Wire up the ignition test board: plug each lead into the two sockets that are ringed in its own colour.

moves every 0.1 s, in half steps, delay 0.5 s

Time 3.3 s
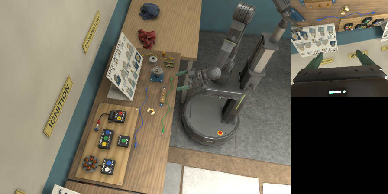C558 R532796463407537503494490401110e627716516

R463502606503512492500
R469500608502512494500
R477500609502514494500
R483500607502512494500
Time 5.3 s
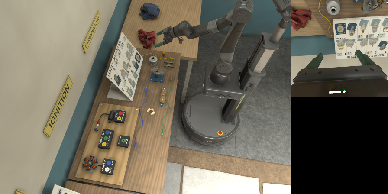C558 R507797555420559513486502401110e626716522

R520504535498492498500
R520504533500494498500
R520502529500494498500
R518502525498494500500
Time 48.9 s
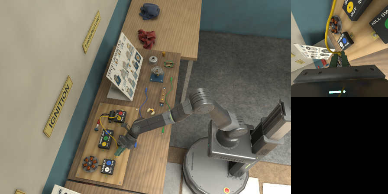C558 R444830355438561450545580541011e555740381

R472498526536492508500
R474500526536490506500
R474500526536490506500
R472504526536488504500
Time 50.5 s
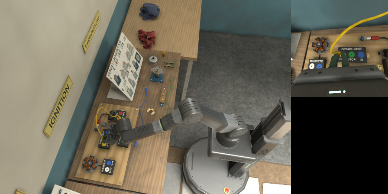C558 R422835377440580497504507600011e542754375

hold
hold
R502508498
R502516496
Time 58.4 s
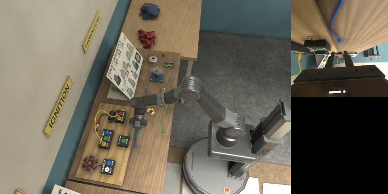C558 R471847383485557419598502482028e546749405

R502508494
R503516492500504500500
R503526488500508500500
R503532484502508502500
R503536484502506502500
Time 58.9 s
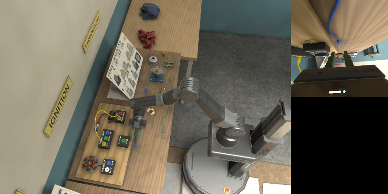C558 R471847382485557419598500482028e545750405

R501534484500506500500
R501528488
R501520492
R500514494
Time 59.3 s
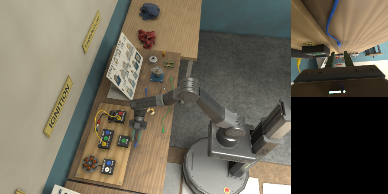C558 R471851381482557420598500478028e544750404

R500510496
R500508496
hold
hold
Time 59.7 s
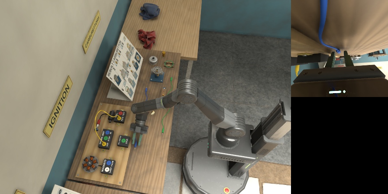C558 R471857378479557420597500475028e542753404

R500508496502500500472
hold
hold
hold
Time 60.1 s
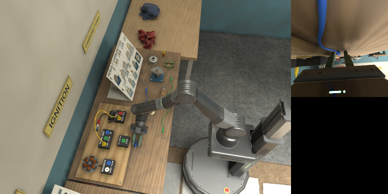C558 R471858378480557420597500475028e541753404

hold
hold
hold
hold
R498498496502500504500
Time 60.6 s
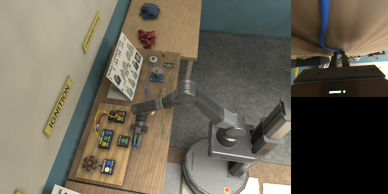C558 R471858378480557420597500476011e541753404

R496488496504500506500
R496474498505498512500
R496466502505496520500
R494462504506494528500
R492464501510494533500
R488466501514494535500
R486470503514494535500
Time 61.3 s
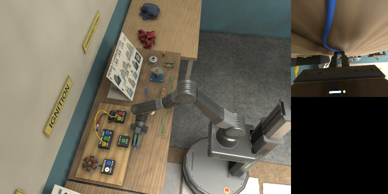C558 R470856378478557421597504476011e543751403

R486474505516494533500
R484474505518494533500
R482474503520494533500
R482476505520494531500
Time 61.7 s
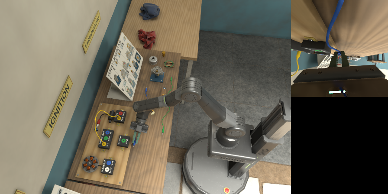C558 R469848379469556423595526481011e549745402

R480478507522494530500
R480480507524492530500
R478480507526492528500
R475480508526494528500
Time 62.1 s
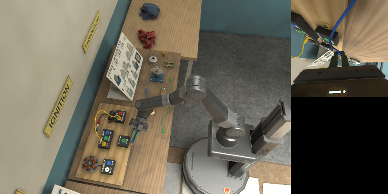C558 R465842380458556428585551490011e554741401

R475482508526494526500
R475482508528494524500
R473484508531492522500
R473486508531492522500
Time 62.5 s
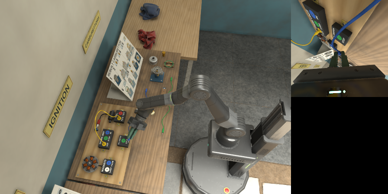C558 R460836382448557436570571507011e557738400

R473486508533492520500
R471486508533492518500
R471488510533492516500
R471492510535492514500
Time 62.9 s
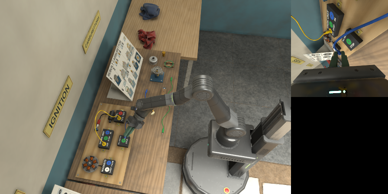C558 R455832384441559444557579523011e559737397

R469492510535492512500
R469492510535490510500
R469494510535490510500
R467496512536490508500
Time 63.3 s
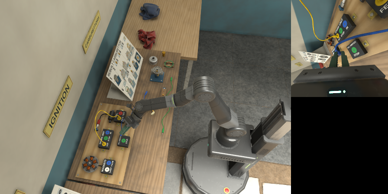C558 R449829387436562455543578545011e559736395

R467498512536488504500
R467500512536488502500
R469506512536486502500
R469508510536486500500
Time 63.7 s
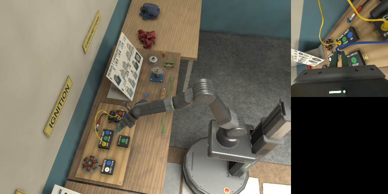C558 R442827390433566466532567567011e558738391

R471514510536486498500
R473518510534486496500
R477524509535484492500
R482528507533482490500
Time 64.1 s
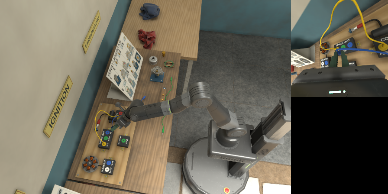C558 R434827393433571478523548585011e553741388

R488530503529484492500
R494526502522486493500
R498518500516490495500
R500514500512494495500
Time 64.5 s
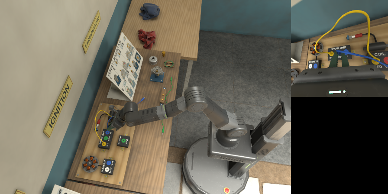C558 R428830396436576490513523596011e547747386

R500508498
hold
hold
R502508496
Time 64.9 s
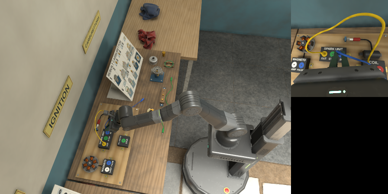C558 R426836397442581498502504600011e543751384

R502516496
R502524496
R502526496
R502524498
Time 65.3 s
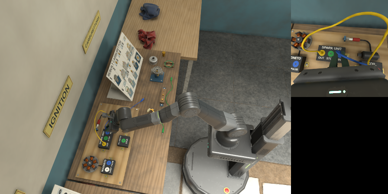C558 R425837397443582500500500600011e542752384

R502520498
R502514498
R502512496
hold
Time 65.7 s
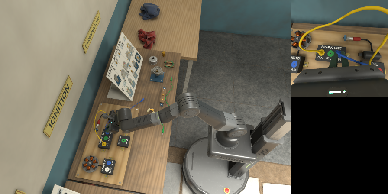C558 R425840397443582500500500600011e541753384

hold
hold
R502512496
R502516496
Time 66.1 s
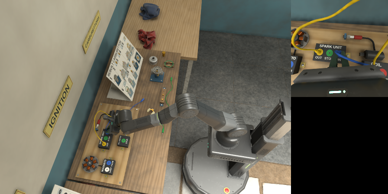C558 R425843397443582500500500600011e540754384

R502522496
R502526496
R502530496
R502532496
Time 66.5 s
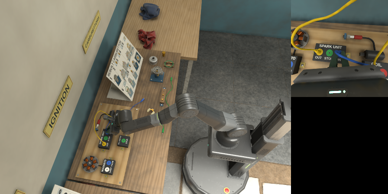C558 R425844397443582500500500600011e540754384

hold
hold
R502512496
R502502496
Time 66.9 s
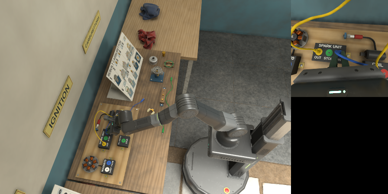C558 R425846397442581501500499600011e539755384

R502498496
hold
hold
R504498496500500500517
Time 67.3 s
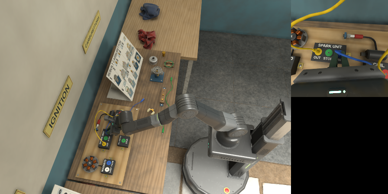C558 R425846397442581500500500600011e539755384

hold
hold
hold
hold
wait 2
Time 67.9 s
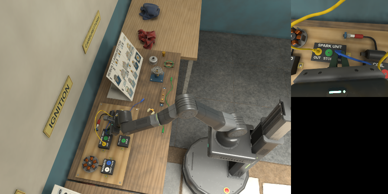C558 R425846397443582501500500600011e539755383

hold
hold
hold
R506494498
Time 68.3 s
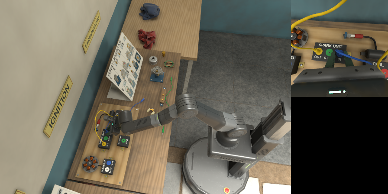C558 R426846397443582500500500600028e540755383

R512486497502500500500
R526476496506498498500
R540470495512496497500
R552466497518496497500
R560466500526494498500
R562470504532492496500
R562476506536492496500
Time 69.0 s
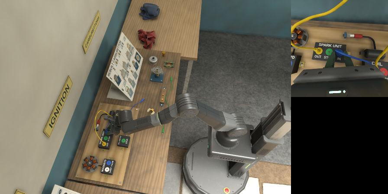C558 R427843397443582501500499600028e542752383

R557482514538494497500
R555484520538494495500
R550486525539494493500
R546488529539496493500
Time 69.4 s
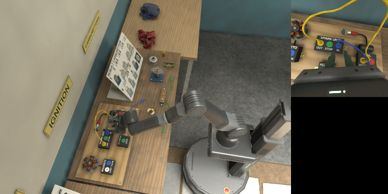C558 R439836397444582512495483598028e552743381

R542490533537498490500
R540494535535498486500
R536496536535498482500
R532498538533500480500
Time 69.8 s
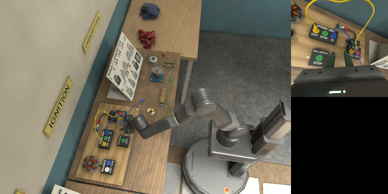C558 R451831401446578531489457589028e559737380

R529502542532502478500
R527502544530502476500
R523504544528502474500
R521506542524502472500
